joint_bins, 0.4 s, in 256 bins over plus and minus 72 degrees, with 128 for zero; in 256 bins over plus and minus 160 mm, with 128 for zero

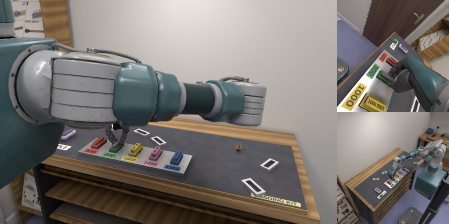R joints 74 43 -89 110 96 -51 -34, 432 13 54, 0 4 -100, -6 100 4, 8, tips 16 33 124, 24 56 126, 7 55 126, -10 42 58, -22 41 53. Torso joints 711. Base. Camera -244 -396 456, 89 29 -36, 32 -95 1

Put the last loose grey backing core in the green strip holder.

128 128 128 129 128 128 128 22 128 121 130 129 132 129 128 132 130 128 128 128 128 128 128 128 128 128 128
